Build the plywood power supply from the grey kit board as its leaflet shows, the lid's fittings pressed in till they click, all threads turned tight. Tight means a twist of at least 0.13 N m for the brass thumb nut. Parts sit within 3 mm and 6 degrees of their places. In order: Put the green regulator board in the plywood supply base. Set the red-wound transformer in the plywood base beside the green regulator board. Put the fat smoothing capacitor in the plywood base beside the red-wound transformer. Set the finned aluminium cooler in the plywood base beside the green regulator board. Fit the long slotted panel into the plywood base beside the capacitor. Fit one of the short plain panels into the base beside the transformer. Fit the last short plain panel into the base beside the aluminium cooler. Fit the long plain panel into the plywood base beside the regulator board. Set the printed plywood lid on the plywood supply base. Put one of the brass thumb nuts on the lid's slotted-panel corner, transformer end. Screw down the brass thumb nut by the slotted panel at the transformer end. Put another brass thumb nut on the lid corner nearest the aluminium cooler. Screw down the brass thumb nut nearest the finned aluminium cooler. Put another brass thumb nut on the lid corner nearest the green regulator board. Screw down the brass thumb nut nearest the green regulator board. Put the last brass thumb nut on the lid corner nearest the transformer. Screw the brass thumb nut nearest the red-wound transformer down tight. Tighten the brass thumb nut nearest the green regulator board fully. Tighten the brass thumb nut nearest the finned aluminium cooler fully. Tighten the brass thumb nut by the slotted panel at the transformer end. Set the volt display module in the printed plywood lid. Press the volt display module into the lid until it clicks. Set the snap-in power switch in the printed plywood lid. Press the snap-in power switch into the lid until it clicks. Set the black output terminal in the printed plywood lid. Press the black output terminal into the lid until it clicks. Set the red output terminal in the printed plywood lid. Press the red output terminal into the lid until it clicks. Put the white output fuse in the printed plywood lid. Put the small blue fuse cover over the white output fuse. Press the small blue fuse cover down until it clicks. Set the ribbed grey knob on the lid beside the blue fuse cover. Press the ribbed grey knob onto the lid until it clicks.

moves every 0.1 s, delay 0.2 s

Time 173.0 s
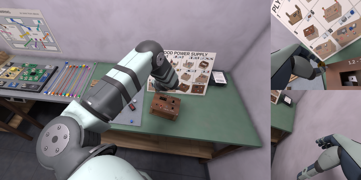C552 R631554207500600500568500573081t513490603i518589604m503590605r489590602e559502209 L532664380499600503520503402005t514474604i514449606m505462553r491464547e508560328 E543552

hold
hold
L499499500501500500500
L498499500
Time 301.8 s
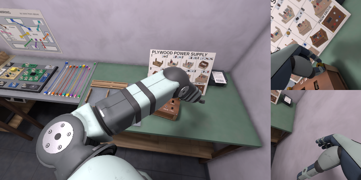C552 R630554207500600500568500573081t513490603i518589604m503590605r489590602e559502209 L570667367500600501484501401003t511472605i517450606m505462559r491465551e525570312 E543552

hold
Lt495498500i504500500
Lt494501500i505497500
Lt495502500i505496500
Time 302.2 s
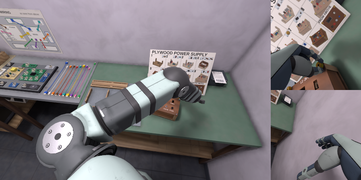C552 R630554207500600500568500573081t513490603i518589604m503590605r489590602e559502209 L570667367500600501484501401000t506470605i521454605m505462559r491465551e525570312 E543552

Lt499504499i500494500
L499499500t506506499i494493500
Lt511506500i489494500
Lt512505500i489496500
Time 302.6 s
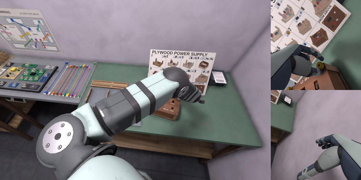C552 R630554207500600500568500573081t513490603i518589604m503590605r489590602e559502209 L570668367500600501484501401004t502473605i525450605m505462559r491465551e525570311 E543552

Lt508499500i494502500
Lt504491498i498509498
Lt501486497i501514497
Lt498487497i502514496
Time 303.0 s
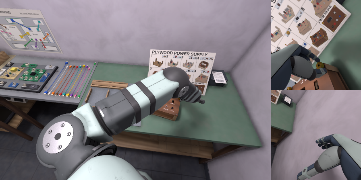C552 R630554207500600500568500573081t513490603i518589604m503590605r489590602e559502209 L570667367500600501484501401010t514477605i513446605m505462559r491465551e525570312 E543552

hold
Lt497490497
Lt498489497i503512496
Lt497488497i503513496
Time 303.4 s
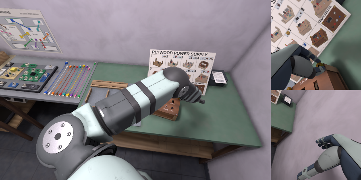C552 R630554207500600500568500573081t513490603i518589604m503590605r489590602e559502209 L570667367500600501484501401004t514472604i514449605m505462559r491465551e525570312 E543552

Li503513496
Lt498487497
Lt499486497i500512496
Li500512496
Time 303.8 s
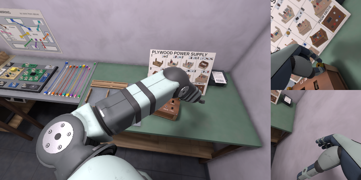C552 R630554207500600500568500573081t513490603i518589604m503590605r489590602e559502209 L570667367500600501484501401002t510472605i519451605m505462559r491465551e525570312 E543552

Lt495498500i503501500
Lt494500500i504498501
Lt494501500i505495501
Lt498503499i502495500
